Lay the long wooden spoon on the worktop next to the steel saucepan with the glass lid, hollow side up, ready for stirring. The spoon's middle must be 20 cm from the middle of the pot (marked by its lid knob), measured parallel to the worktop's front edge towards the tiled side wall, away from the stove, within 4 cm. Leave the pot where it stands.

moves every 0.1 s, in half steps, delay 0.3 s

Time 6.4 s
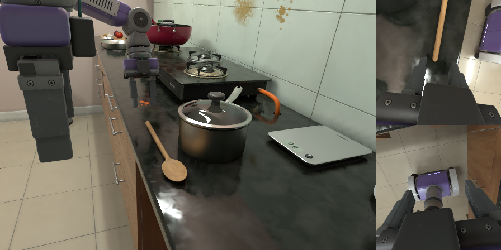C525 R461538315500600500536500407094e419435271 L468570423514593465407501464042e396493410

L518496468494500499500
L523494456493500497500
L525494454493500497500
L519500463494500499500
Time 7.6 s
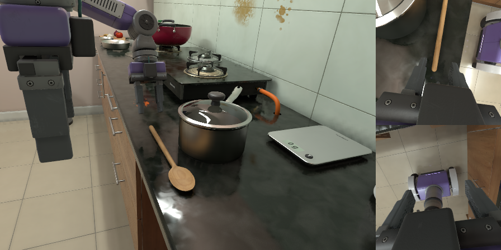C525 R461538315500600500536500407094e419435271 L474570411516590459407500464042e399494408

L510504481507498503500
L504504491504500501500
L502502498
hold
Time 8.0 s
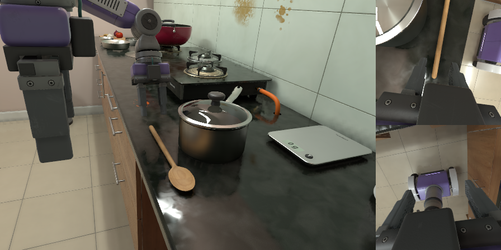C525 R461538315500600500536500407094e419435271 L477570406514592464407500463042e401491405

hold
L504514489
L506530480
L508538478
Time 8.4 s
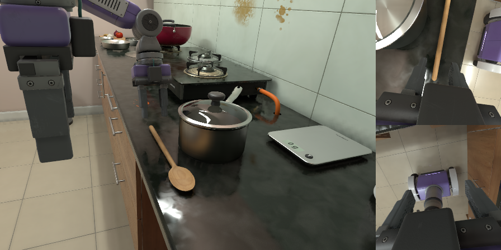C525 R461538315500600500536500407094e419435271 L477570405514593465407500463042e402491404

L506538482
L506534489
L503526493500500498482
L501518496
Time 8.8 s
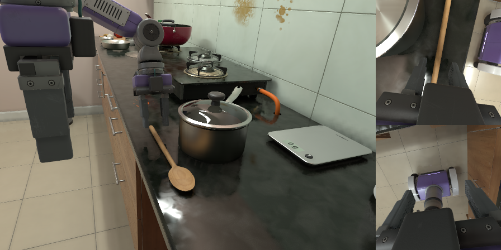C525 R461538315500600500536500407094e419435271 L479577401513593465407500463042e403494403

L500510498500500500500
L500504500
hold
hold
